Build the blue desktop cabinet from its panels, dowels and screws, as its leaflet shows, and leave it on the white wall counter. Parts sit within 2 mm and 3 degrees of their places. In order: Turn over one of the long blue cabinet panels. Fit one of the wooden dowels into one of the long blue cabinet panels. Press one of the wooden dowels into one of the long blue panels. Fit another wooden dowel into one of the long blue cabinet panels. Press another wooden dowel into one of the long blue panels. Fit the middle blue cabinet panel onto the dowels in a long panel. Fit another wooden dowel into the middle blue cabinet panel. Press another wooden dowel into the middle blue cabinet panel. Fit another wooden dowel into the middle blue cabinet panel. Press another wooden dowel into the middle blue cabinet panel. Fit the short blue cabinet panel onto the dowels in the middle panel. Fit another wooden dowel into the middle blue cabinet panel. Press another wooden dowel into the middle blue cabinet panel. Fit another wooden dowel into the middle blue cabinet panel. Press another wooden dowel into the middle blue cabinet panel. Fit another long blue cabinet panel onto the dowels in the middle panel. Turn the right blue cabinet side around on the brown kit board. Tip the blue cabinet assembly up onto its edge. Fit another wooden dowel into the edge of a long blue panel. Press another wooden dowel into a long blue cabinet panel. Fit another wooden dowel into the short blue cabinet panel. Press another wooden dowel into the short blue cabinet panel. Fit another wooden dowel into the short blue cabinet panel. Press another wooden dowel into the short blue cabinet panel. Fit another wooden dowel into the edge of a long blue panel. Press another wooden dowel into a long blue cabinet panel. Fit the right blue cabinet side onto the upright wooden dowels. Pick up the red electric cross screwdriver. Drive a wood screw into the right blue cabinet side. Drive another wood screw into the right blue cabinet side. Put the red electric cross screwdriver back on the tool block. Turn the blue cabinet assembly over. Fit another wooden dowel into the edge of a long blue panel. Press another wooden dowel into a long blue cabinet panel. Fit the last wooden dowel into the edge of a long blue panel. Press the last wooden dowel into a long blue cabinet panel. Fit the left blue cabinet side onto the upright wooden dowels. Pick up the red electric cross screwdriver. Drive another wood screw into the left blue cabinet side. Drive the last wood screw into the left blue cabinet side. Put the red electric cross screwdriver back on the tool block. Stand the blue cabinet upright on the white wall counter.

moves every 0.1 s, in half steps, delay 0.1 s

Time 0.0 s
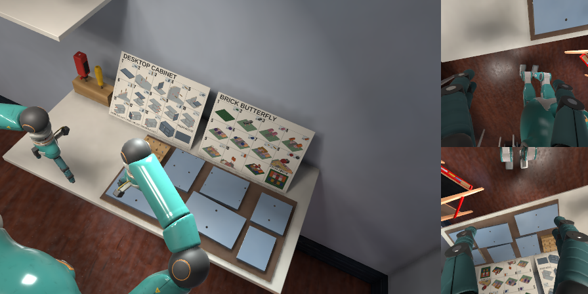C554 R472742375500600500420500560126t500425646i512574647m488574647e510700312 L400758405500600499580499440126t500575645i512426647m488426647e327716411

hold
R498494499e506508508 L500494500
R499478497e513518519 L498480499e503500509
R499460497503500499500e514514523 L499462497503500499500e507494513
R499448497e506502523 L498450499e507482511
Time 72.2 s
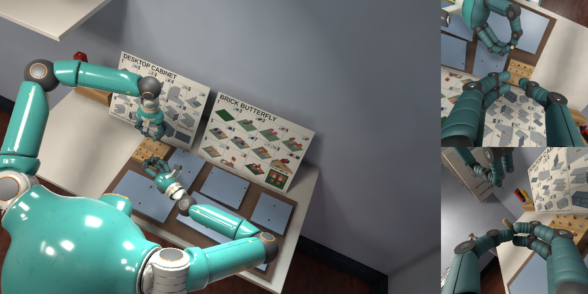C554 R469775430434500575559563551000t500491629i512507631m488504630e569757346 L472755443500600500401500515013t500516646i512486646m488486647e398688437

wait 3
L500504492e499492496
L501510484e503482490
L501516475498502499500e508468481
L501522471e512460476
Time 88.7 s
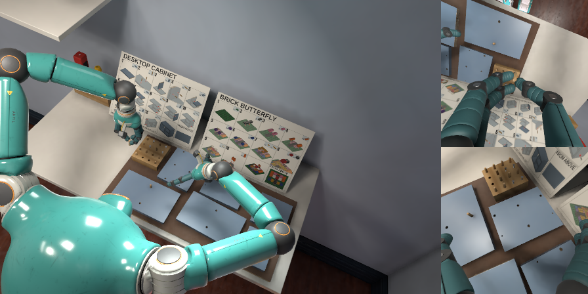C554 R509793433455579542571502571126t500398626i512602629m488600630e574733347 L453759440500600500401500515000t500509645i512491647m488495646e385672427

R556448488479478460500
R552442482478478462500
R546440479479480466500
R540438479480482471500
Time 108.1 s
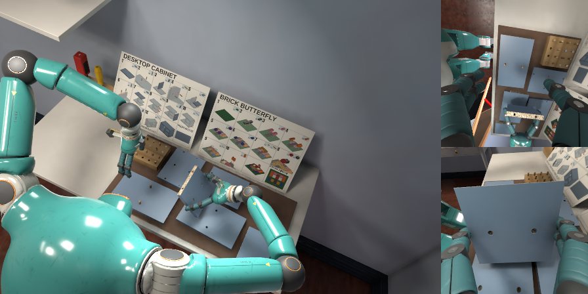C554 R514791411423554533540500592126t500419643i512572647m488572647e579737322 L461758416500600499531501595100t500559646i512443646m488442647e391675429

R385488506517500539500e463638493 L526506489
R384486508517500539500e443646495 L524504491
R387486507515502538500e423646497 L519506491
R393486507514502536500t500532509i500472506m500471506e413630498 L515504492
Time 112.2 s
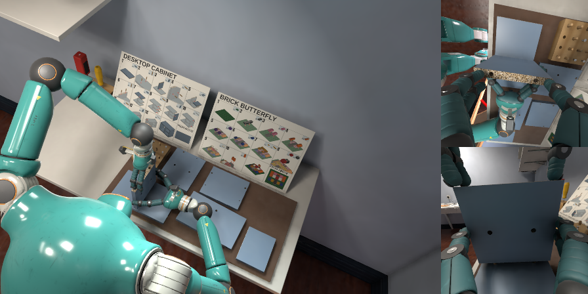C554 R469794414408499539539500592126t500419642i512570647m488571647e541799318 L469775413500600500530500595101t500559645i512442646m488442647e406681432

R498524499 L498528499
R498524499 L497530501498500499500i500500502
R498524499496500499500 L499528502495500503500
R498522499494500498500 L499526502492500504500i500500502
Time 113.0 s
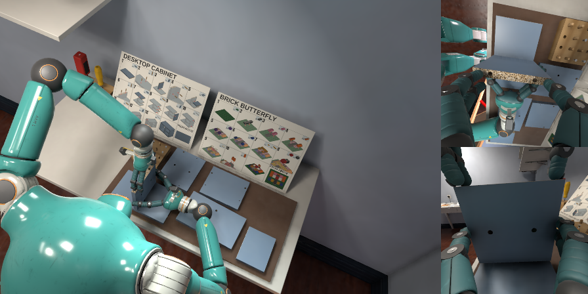C554 R469796414408498539539499592126t500419643i512571647m488571647e538801318 L469777413501600501531499595101t500559645i512440646m488442647e406681431

R500520500499500497500 L497526501500498500500
R500520500504500495500 L497526497512500495500
L496524499507500498500
R500518500497502497500 L497524501497500501500i500503502
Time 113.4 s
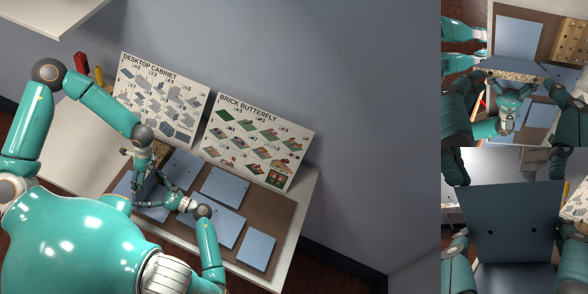C554 R469796414408498538538499592126t500419643i512571647m488571647e537801318 L469777413501600501530499595101t500559646i512440646m488442647e407681431

hold
R500518500499500497500 L497524503500498500500t500499500i500502502
hold
L496524501
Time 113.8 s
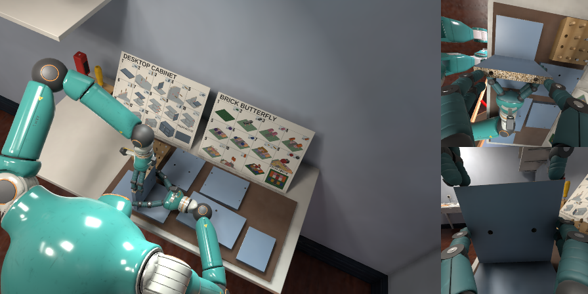C554 R469796414408499539539500592126t500419643i512571647m488571647e538801318 L469777413500600499531500595101t500559646i512441646m488442647e407681432

Li500503502
hold
L496526501i500503502
R500522500 L497534501
R500524500 L497540503500498500500
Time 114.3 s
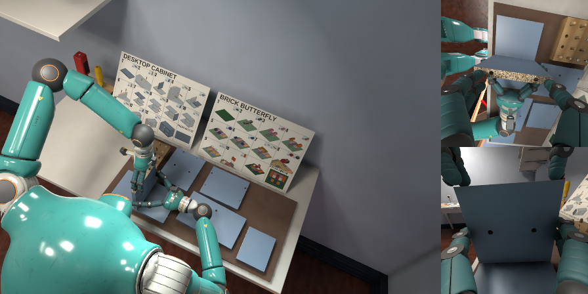C554 R469796414408499539539500592126t500419643i512571647m488571647e537801318 L469777413500600499531501595101t500560645i512441647m488442647e407681432

R500524500496500499500 L497540503493498502500t500499501
Li500504502
R498524499501500496500e486510491 L496540501507498498500
R498524499504502495500e482512490 L494540498509498497500t500498502
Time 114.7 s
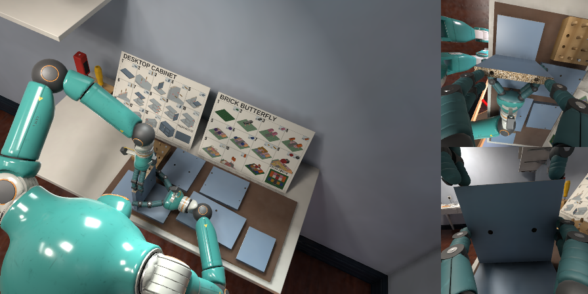C554 R469796414408498538538501592126t500420643i512571647m488572647e537801318 L469777413500600498530502595101t500560645i512442647m488442647e407682432

R500522500496502499500e489506495 L496540501496498501500t500499501
R499522502e495502496 L496538505491498503500i500505503
R500522500501500496500e493504496 L495538503505498497500
R500522500504500495500 L496538501510498495500
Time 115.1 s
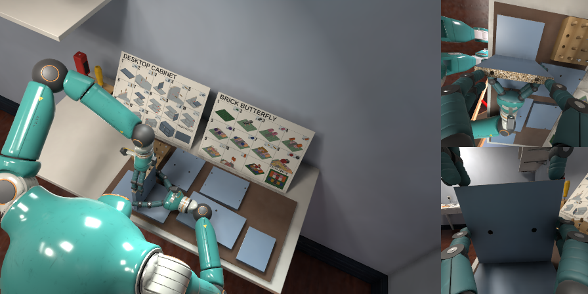C554 R469797414408498539539501592126t500420643i512571647m488571647e536802318 L469777413500600498531502595102t500561645i512442647m488442647e407682432

R500522500499502496500 L496538501503498499500e513504500
L495538503498498499500i500505503
R500522500499500497500 L497538503500498500500i500505503
hold
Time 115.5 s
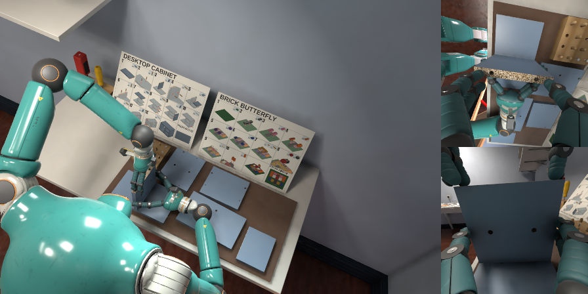C554 R469797414408498539539500592126t500420643i512571647m488571647e535802317 L469777413500600499531501595101t500560645i512442646m488442647e407681431

hold
R500522500496502499500 L495536503495498503500
R500522500494500498500 L496534505492498504500i500505503
R500522500499500496500 L495534503503498499500
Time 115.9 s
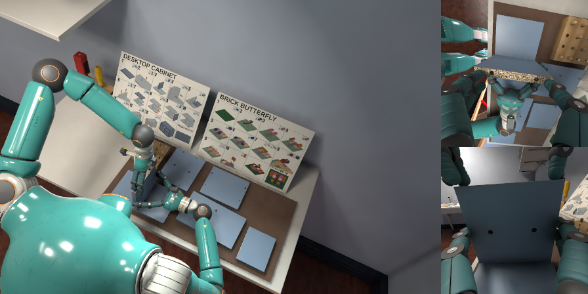C554 R469797414408498539539501592126t500420643i512571647m488571647e535802317 L469777413500600498531502595101t500560645i512442647m488442647e407681432

R500522500504502495500 L496534501510498495500
R500522500499502497500 L496536501500498500500
R500524500494500500500 L495536503491498503500
R500524500499500497500 L495536503503498499500i500505502
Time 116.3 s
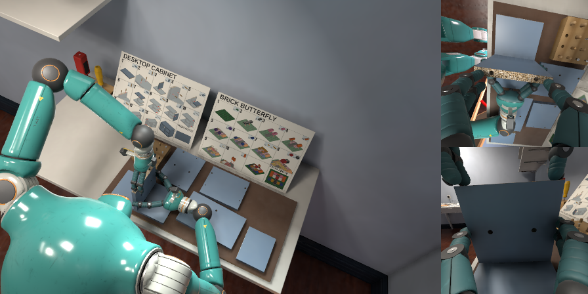C554 R469797414408498539539500592126t500420643i512571647m488571647e535802317 L469777413500600499531501595100t500559646i512442647m488442647e407681431

R500524500504500495500 L495536503512498495500
L495536503507500498500
R500524500497502497500 L495536503500500500500
L495536503500498500500t500499500
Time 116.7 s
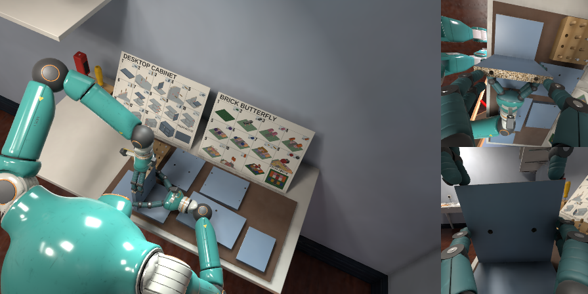C554 R469797414408498538538500592126t500420643i512571647m488571647e535802318 L469777413500600499531500595100t500559646i512441646m488442647e407681431

Li500506502
hold
hold
R500512500499500497500t500524508i500482505m500482505 L497510503500500500500t500505501i500499503m500494500
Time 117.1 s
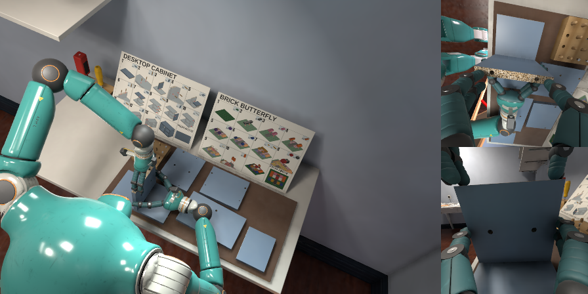C554 R469797414408498538538500592126t500420643i512571647m488571647e535802318 L469777413500600499531501595101t500559645i512442646m488442647e407681431

R500500500500500500500t500499500i500500501m500500501 L499488502t500506501i500498503
R500500500t500498499i500501500m500501500 L501478503i500496502
R501500498t500498499i500502500m500502500 L501476498t500502500i500497499
R509500492t500498499i500503499m500503499 L501484498i500497498
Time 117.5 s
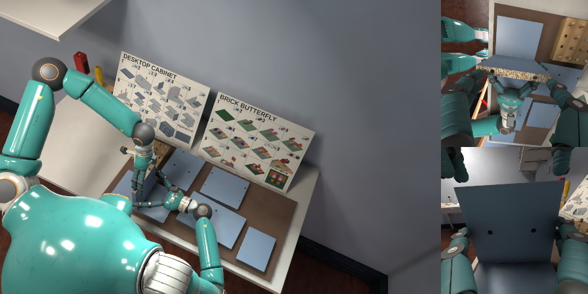C554 R469796414408498538538500592126t500417641i512573647m488573647e536803317 L470775413500600499531501595110t500565646i512439649m488437647e406680431

R521502488t500495497i500508496m500508496 L500492500e499494496
R534506483t500496497i500510494m500510494 L499496502e499494496
R541506483t500499498i500508495m500508495 L499500502i500499499
R527504487t500501500i500504497m500504497
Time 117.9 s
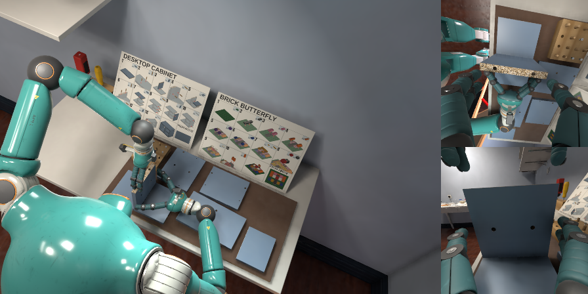C554 R474796412408498539539500592126t500413639i512580643m488580643e537802315 L469772413500600499530501595111t500565646i512437647m488437647e405678430

R510506495 L500506500
Rt500501501
hold
hold
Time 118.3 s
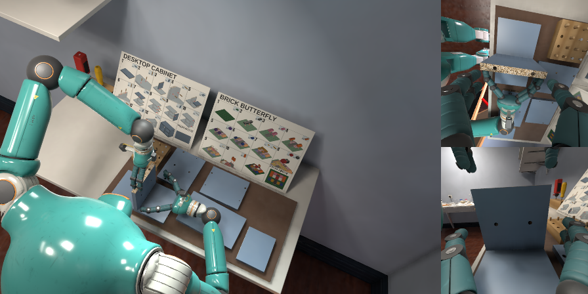C554 R477796410408498539539500592126t500414639i512584641m488584640e538801313 L469771413500600499530501595112t500565646i512437647m488437647e405678430

Lt500499500
R498506499 L500506500
R498508499 L500508500
hold
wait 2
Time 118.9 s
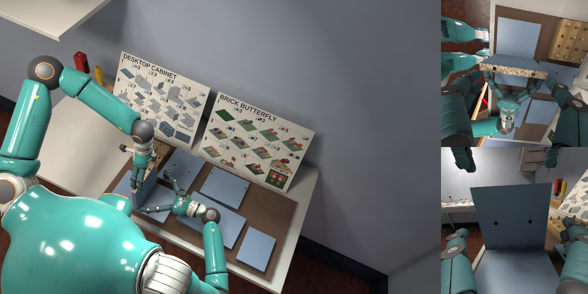C554 R477797410408498538538500592126t500414640i512584641m488584640e538801313 L469772413500600499530501595111t500564646i512437647m488437647e405678430

R500490500497500495500t500510505i500493504m500493504 L478504510t500493500i500508500m500506500
R500476500496500492500t500514506i500489506m500489506 L456510520499502497500t500489500i500511500m500511500
R499460502495500488500i500489506m500489506 L449538522494512486500i500505500
R499452504494500486500t500507502i500490503m500490503 L456570520491522474500t500499500m500501500
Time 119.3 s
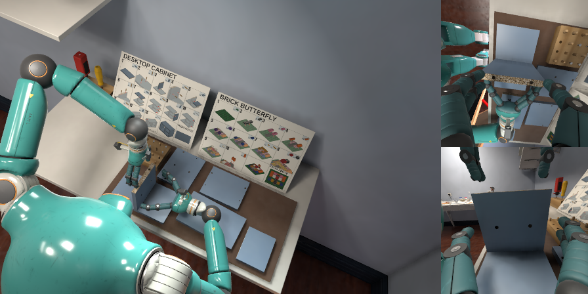C554 R477793410408503538538500592126t500424644i512577645m488577644e541799313 L464773416503600498532501595096t500557646i512444647m488444647e400678431

R501446504492500485500i500489501m500490501 L473584513492526472500t500504500i500503500m500501500
R501446503492500485500t500502500i500488500m500487500 L491582503493524475500t500501500m500502500e468556528
R501446503492500485500t500504500i500488500m500488500 L499566497497514484500t500497499
R499446502495500484500t500510500i500488500m500488500 L501548498498506493500t500498500i500501500m500500499
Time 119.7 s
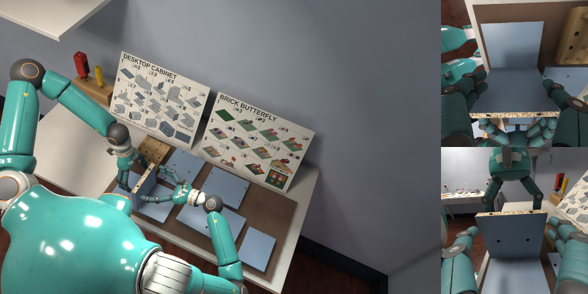C554 R477782411409516538538500592116t500430645i512563647m488563647e551792318 L459790417520597490548499588094t500557646i512447647m488446647e387690438

R499444502495500484500t500511500i500488500m500488500 L500530500t500495500i500504500m500503500
R499446504492500485500t500510500i500488500m500488500 L500518500t500499500i500501500m500501500
R500448508491502482500t500508500i500488500m500488500 L500510500t500496500i500504500m500503500
R500450513491502481500t500508500i500488500m500488500 Lt500500499i500499500m500499500
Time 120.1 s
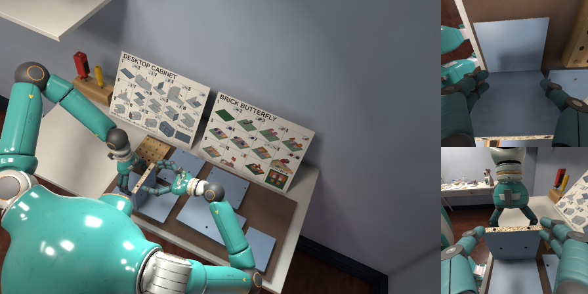C554 R477770411412530537539500592089t500442646i512548647m488548647e560782327 L459796417522597489550498587088t500553646i512449647m488448647e388695440

R499460523490500478500t500508500i500488500m500488500 Lm500499500
R498472533489498476500t500509500i500488500m500488500 Lt500501500m500499500
R498484539487500473500t500510500i500488500m500488500
R498492541487502473500t500510500i500488500m500488500
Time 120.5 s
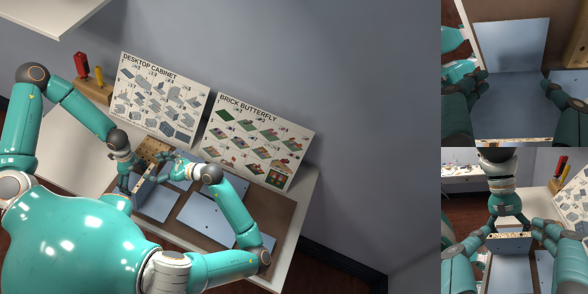C554 R477762418420550533539501592062t500453646i512533647m488533647e565765345 L459796417522597489550498587088t500553645i512449647m488448647e389695440

R497496543489502474500t500510500i500488500m500488500
R497498545489500474500t500511500i500488500m500488500
R497498545489500474500t500512500i500489500m500489500
R497498545487500473500t500512500i500494500m500495500
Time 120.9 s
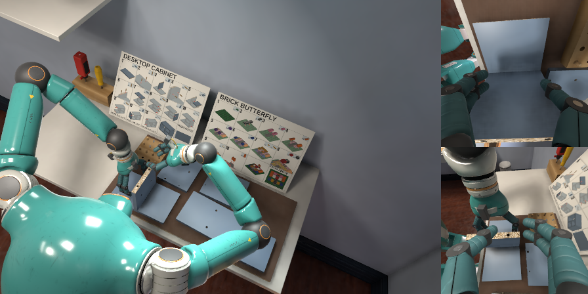C554 R476762426431566529539501592039t500464646i512520647m488520647e563757357 L459796417522597489550498587088t500553646i512449647m488448647e389695440

R497498545487500473500t500513500i500496500m500496500
R497498545489502474500t500513500
R497500545489502474500t500502499i500497499m500497499
R497502543489500474500t500504498i500495498m500495498
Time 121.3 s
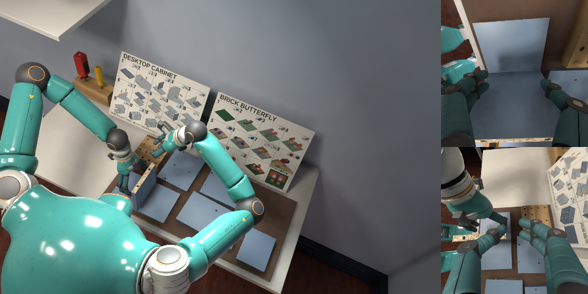C554 R476762436446581523540501592019t500480646i512515647m488515647e557746371 L459796417522597489550498587088t500553646i512449647m488448647e389695440

R496506541489500474500t500502500i500499500m500499500
R497512537489500474500t500506499i500498500m500498500
R497524529489500474500t500507498i500497499m500497499
R497536522489502474500t500502500i500502500m500501500
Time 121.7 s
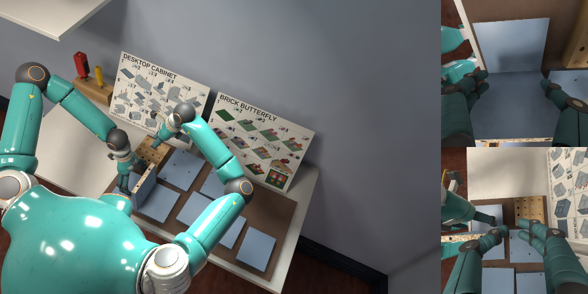C554 R476764444463592515540501592013t500483645i512512646m488513646e547736382 L459796417522597489550498587088t500553646i512449647m488448647e389695440

R498546514491502476500i500501500m500501500
R498550506491500481500t500502500i500499500m500499500
R497552503493500481500t500499500i500501500m500501500
R497552503493500481500t500500501i500502501m500502501
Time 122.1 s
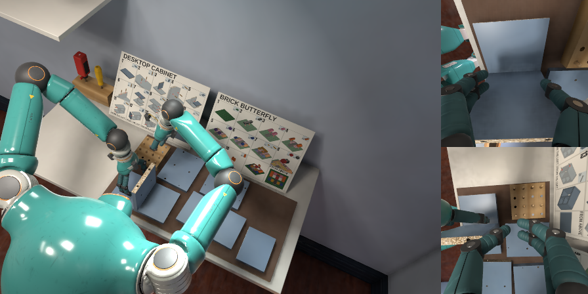C554 R476774447479597509540501592010t500485644i512512646m488512646e539734387 L459796417522597489550499587088t500553646i512449647m488448647e389695440

R497554501491500481500
R497554501491500482500
R497552503493500483500
R499552502494500486500
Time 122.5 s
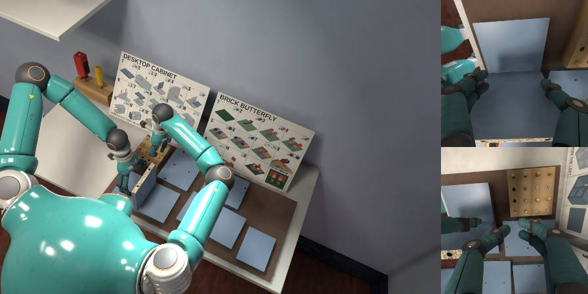C554 R476786447493600502540501591012t500485646i512514647m488514647e532736391 L459796417522597489550499587088t500553646i512449647m488448647e389695440

R500548500497500489500
R498544499498500493500
R500534500
R500526500
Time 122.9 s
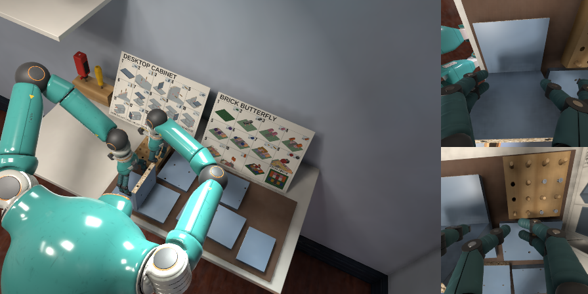C554 R476796447500600500541500591012t500485646i512514647m488514647e527739392 L459796417522597489550498587088t500553646i512449647m488448647e389695440

R500516500
R500510500
R500506500
R500504500
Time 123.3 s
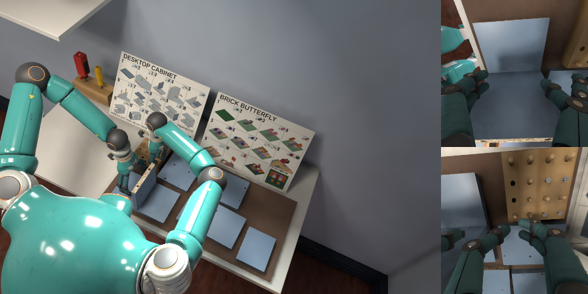C554 R476799447500600500540500591012t500485646i512514647m488514647e526741392 L459796417522597489550498587088t500553646i512449647m488448647e389695440

hold
hold
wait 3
R500496500 L500498500
L500496500
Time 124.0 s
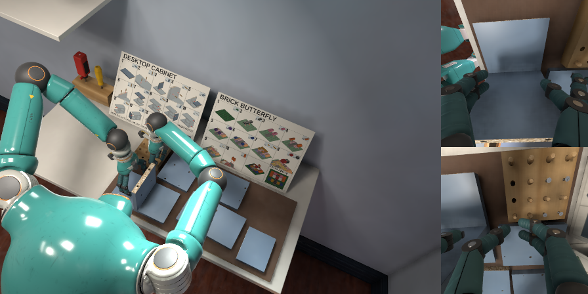C554 R476800447500600500540500591012t500485646i512514647m488514647e526741392 L459796417522597489550499587088t500553646i512449647m488448647e389695440

hold
hold
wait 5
R497508501
R495516503
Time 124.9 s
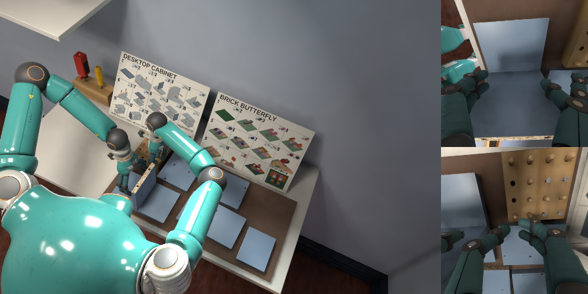C554 R475800447500600500540500591012t500485646i512514647m488514647e526741392 L459796417522597489550498587088t500553646i512449647m488448647e388695440

R495522503500498500500
R495524503
R497522501
R500516500
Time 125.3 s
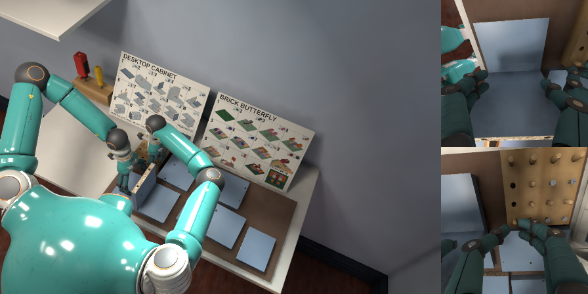C554 R474804448500600500540500592012t500485646i512514647m488514647e525743392 L459796417522597489550499587088t500553646i512449647m488448647e388695440

R500510500
R500506500
hold
hold
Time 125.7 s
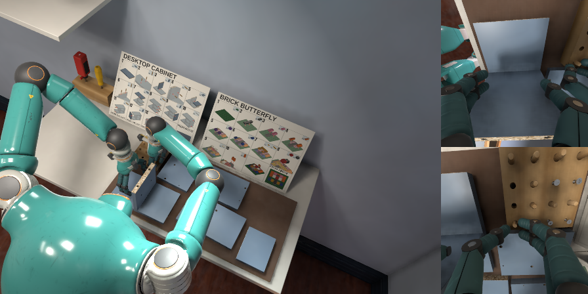C554 R474806448500600500540500592012t500485646i512514647m488514647e524744392 L459796417522597489550499587088t500553646i512449647m488448647e388695440

R500500500t500505500i500496500m500496500
Ri500495500m500495500
Rt500505500i500495500m500495500
Rt500505500i500495500m500495500
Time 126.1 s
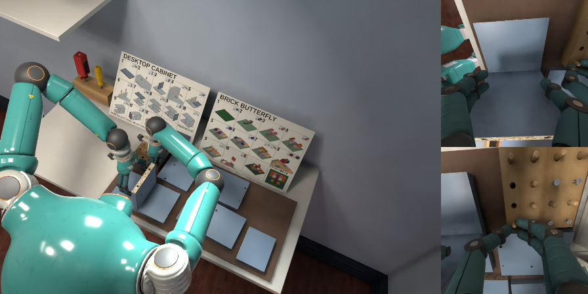C554 R475806448500600500540500592005t500489646i512511647m488511647e524744392 L459796417522597489550499587088t500553646i512449647m488448647e388695440

Rt500505500i500494500m500495500
Rt500501499i500498499m500499499
Rt500503498i500496498m500498499
Rt500506496i500494496m500497498
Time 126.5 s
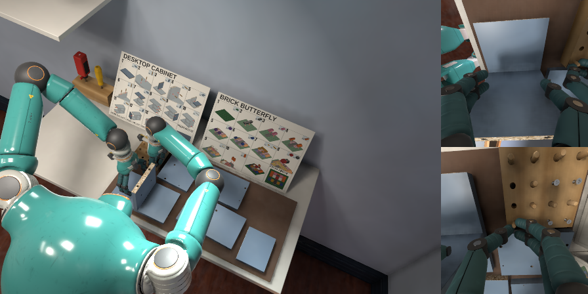C554 R474806448500600500540500592000t500491646i512509648m488507646e524744392 L459796417522597489550499587088t500553646i512449647m488448647e388695440

Ri500494497
Rt500506498
Ri500493498
hold
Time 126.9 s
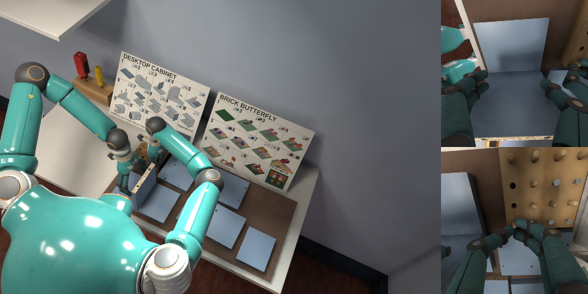C554 R474806448500600500540500592000t500492645i512509647m488504645e524744392 L459796417522597489550499587088t500553646i512449647m488448647e388695440

hold
R500498500
R500496500
R500488500
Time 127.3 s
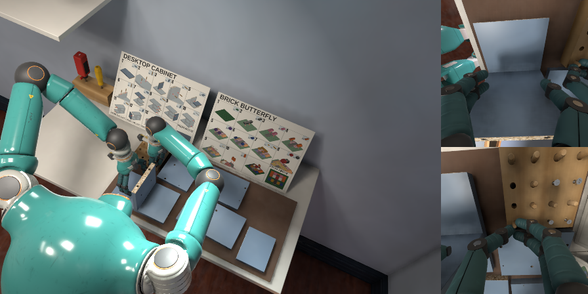C554 R474806448500600500540500592000t500493645i512510647m488504645e524744392 L459796417522597489550499587088t500553646i512449647m488448647e388695440

R500478500
R500464500e501488503
R500456500
R500470500
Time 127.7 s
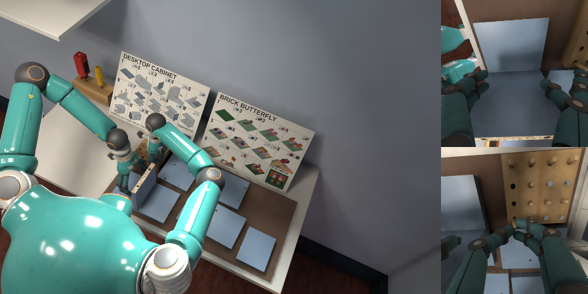C554 R475800448500600500540500592000t500493645i512510647m488504645e525742392 L459796417522597489550498587088t500553646i512449647m488448647e388695440

hold
hold
hold
R511496493496508511500t500504498i500492496 L505500497
R526494485494518525500 L510500495502500501500
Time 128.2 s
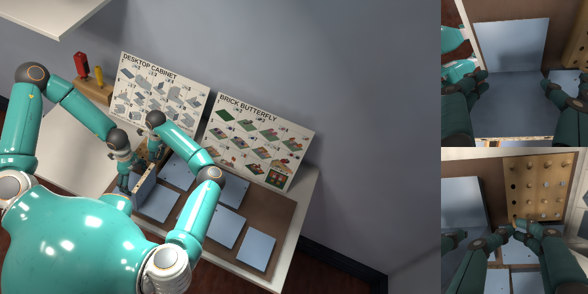C554 R475797448500600500540500592000t500493645i512510647m488504645e525741392 L459796417522597489550499587088t500553646i512449647m488448647e388695440

R541494477492526539500 L513500493
R547492471489532549500 L513500493
R548494467486536552500 L510500495
R541496462486536552500 L508498496501500498500
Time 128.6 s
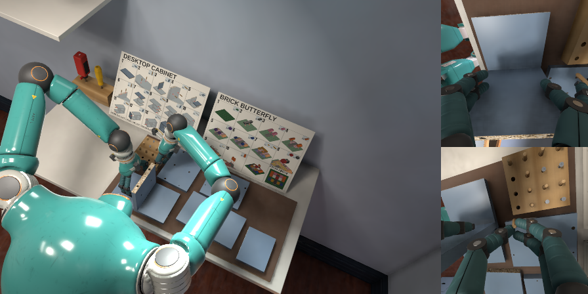C554 R481796443473596496553518583000t500492645i512509647m488504645e540747384 L461796416521597490550498587088t500553646i512449647m488448647e391695440

R528500456488536553500
R517504453488536553500
R511508451487536555500
R509508450487536555500
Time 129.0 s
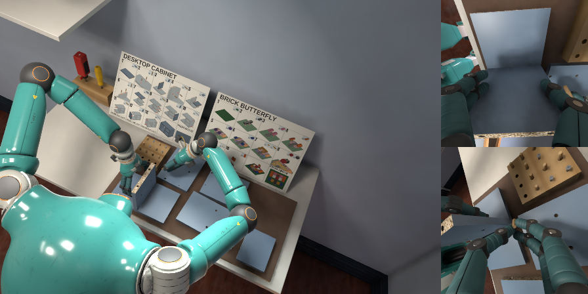C554 R487795433433574502560552561000t500492645i512509647m488504645e557763361 L462796415522597490549497587088t500553646i512449647m488448647e392694440

R510508449488534553500
R510508449488534553500
R508510448488536553500
R506510447488536553500
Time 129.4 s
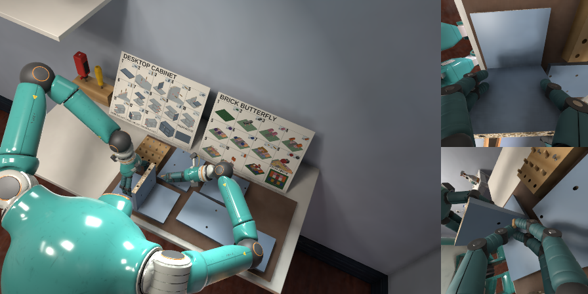C554 R488796424413547515549576542000t500492645i512509647m488504645e560774343 L462796415522597490549497587088t500553646i512449647m488448647e392694440

R505508451489532549500
R502508459489528543500
R494506473492522533500
R484504485495516524500
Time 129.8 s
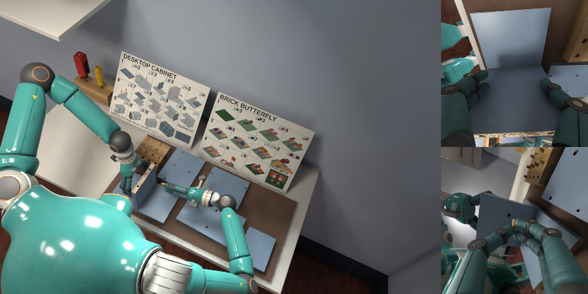C554 R490796414408517535526593525000t500492645i512509647m488504645e556787320 L462796415522597490549497587088t500553646i512449647m488448647e392695440

R480502496498508514500
R482502503
R488500505
hold
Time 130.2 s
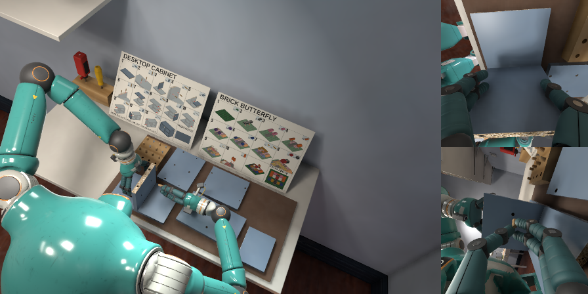C554 R486797413409507541517596521000t500492645i512509647m488504645e552791314 L462796415522597490549497587088t500553646i512449647m488448647e392694440

R497500501
hold
hold
Lt500500499
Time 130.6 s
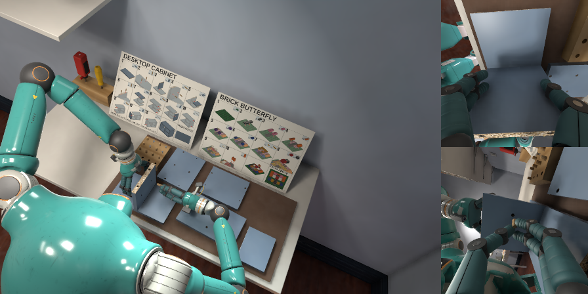C554 R485797413409507541517596521000t500492645i512509647m488504645e552792315 L462796415522597490549497587088t500553646i512449647m488448647e392694440

hold
hold
hold
R492500504501500503500
